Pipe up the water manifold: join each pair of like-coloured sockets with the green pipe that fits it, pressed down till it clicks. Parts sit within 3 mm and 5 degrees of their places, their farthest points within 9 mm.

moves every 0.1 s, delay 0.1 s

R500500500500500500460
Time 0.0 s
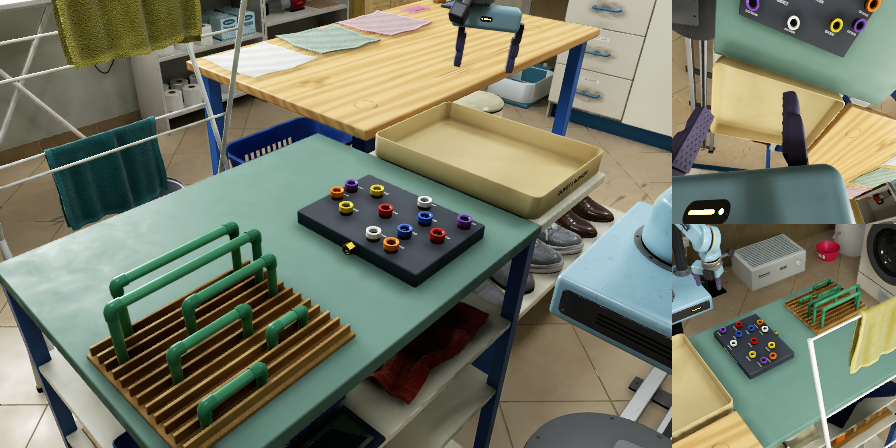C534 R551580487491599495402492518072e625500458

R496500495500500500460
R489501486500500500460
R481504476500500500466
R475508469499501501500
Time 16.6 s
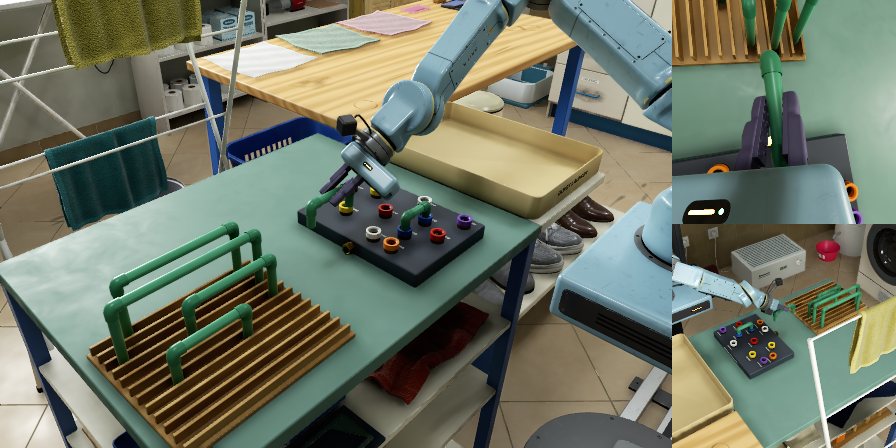C534 R497624458429558459433463564013e593550515

R517507548
R517507547
R517508545500500501500
R515509541
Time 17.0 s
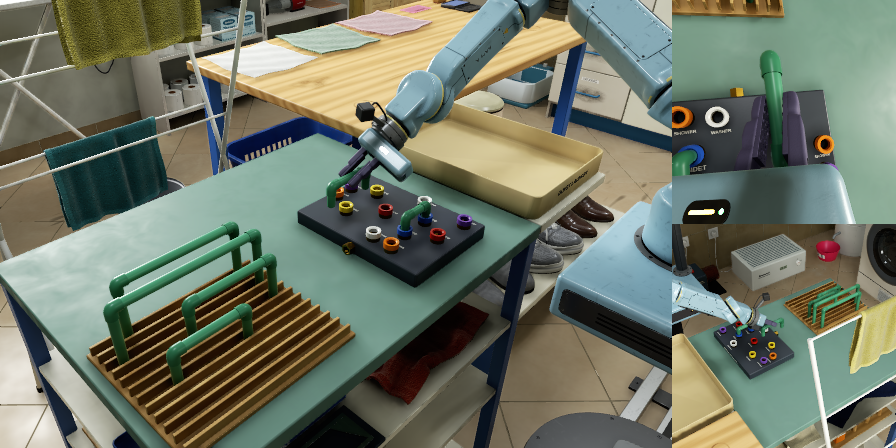C534 R505627479429558459433463564013e607556526

R511512531
R508512520
R504508510
hold
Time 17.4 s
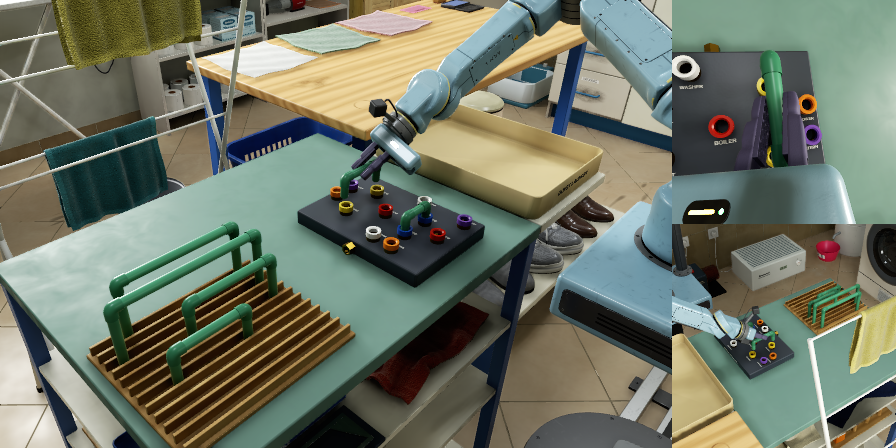C534 R509632490429557459433462564013e612560530

hold
R500500500
hold
R500503500499501499500
R500506499499501498500
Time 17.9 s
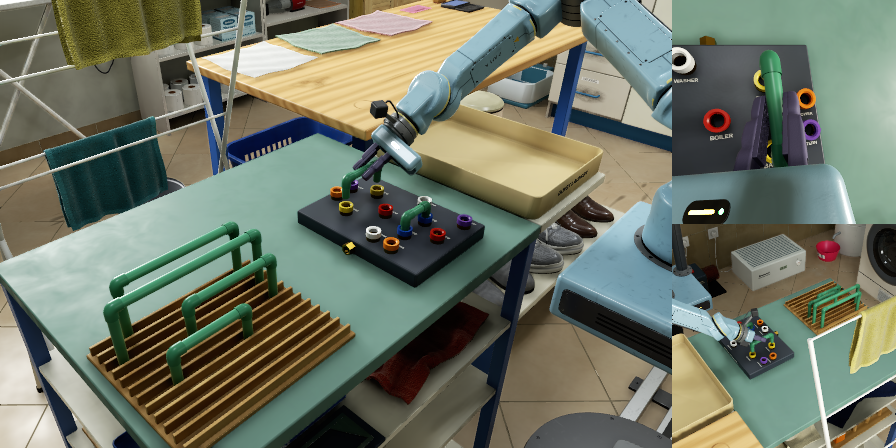C534 R509632491429557459433462564013e612561531

R500507499499500498500
R500506499499500499500
R500507499
R500508499
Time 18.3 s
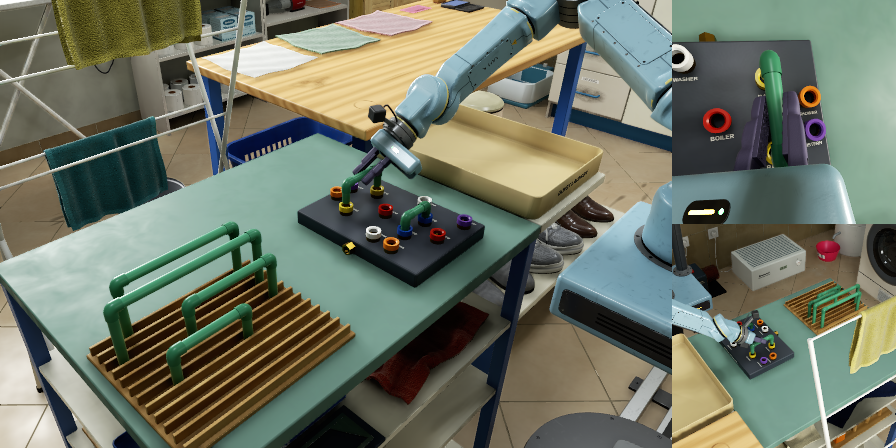C534 R509635491430558459433465565013e611563531

R500509500
R500509500500500499500
R499511499
R499511499
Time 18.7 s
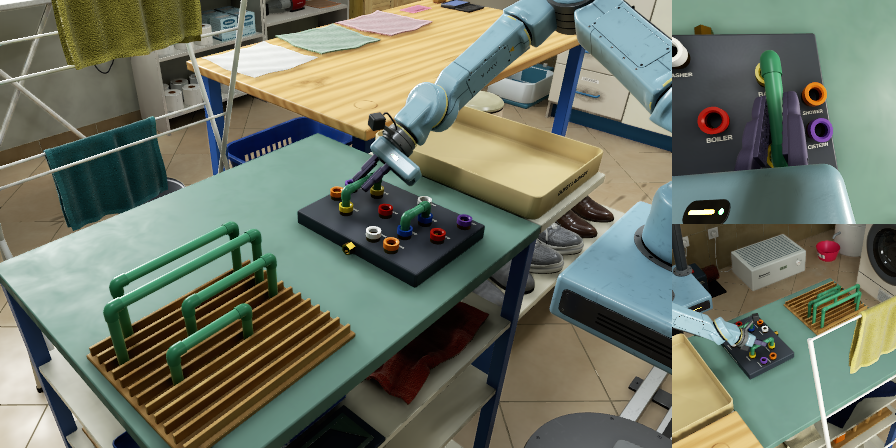C534 R509639491430559459433465565013e610565532

R498510498
R497513498
R496515498
R496517497
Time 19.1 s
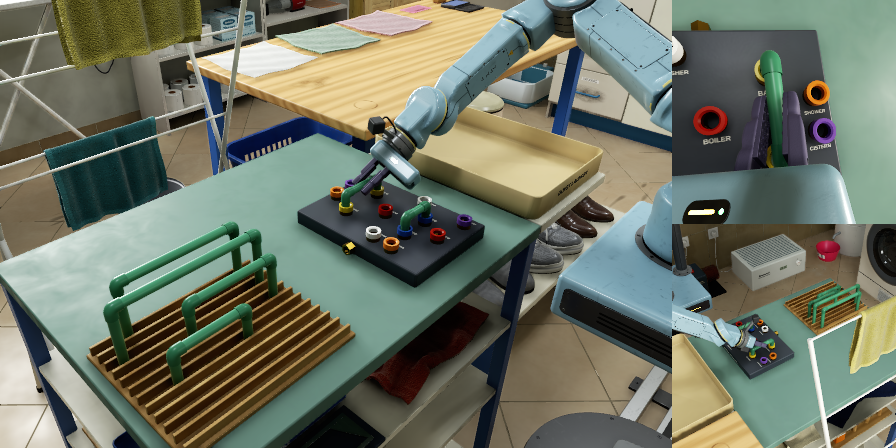C534 R509640491430558459433465565013e610567532

hold
R496516497
R497510498
R499504499
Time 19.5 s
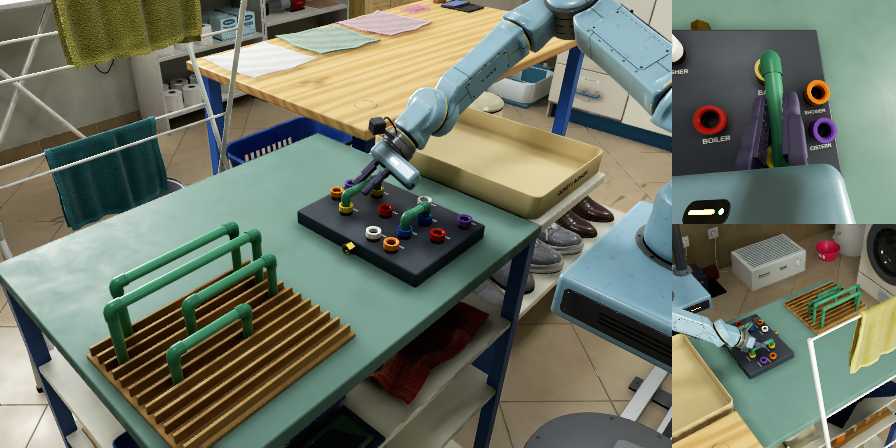C534 R509640491429557459433464565013e610567533

R500501500
R500499500
R500498500
hold
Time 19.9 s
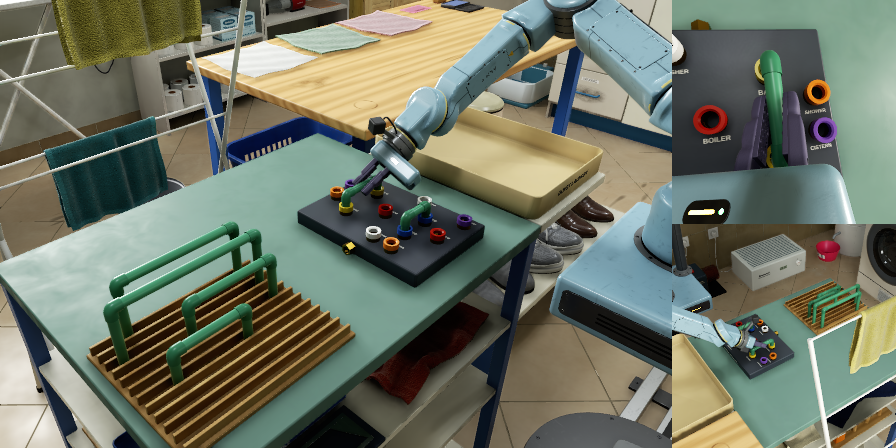C534 R509640491430558459433465566013e611567533

hold
R500498500500500499513
hold
hold
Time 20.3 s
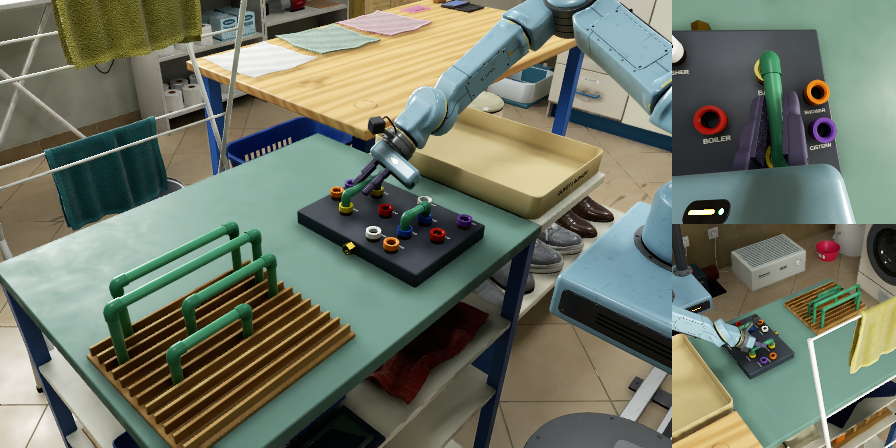C534 R509640491430558459433465566024e610566532

hold
hold
R498501501
R498496499500500501500
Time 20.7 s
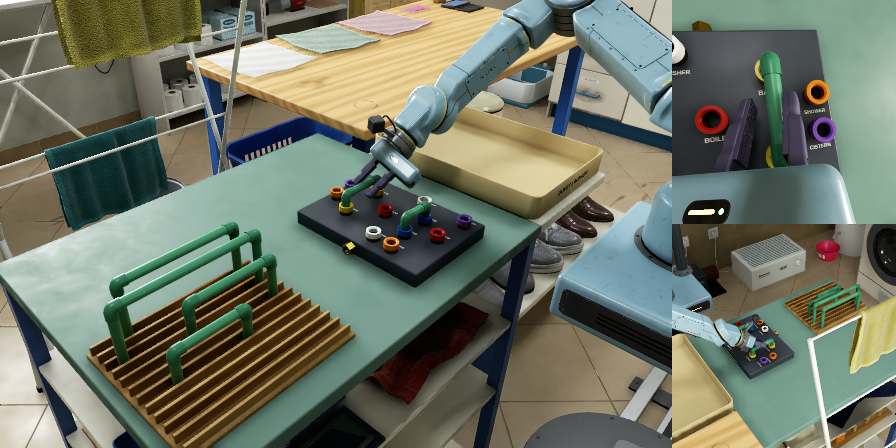C534 R509640491430558459433466566026e610566532

R501487494
R499480484
R492480471
R484484462501500499500
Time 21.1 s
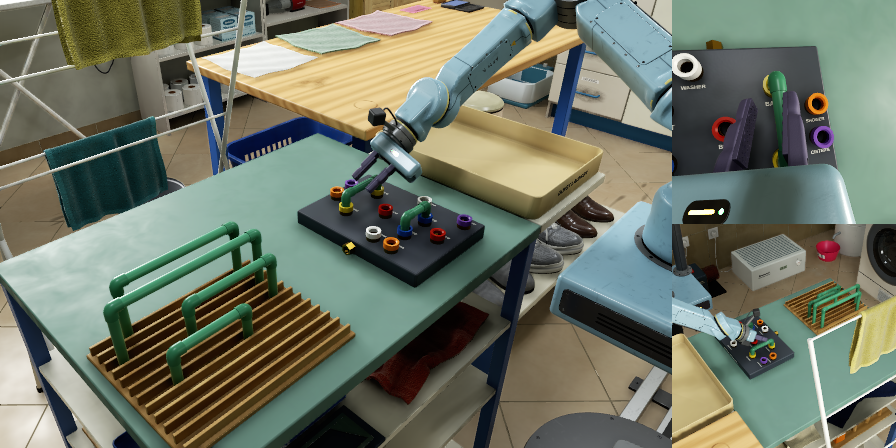C534 R508633484429558459433465566026e608559529

R480489458
R477493456501501499500
R476495457
R475494456502500500500e463486465
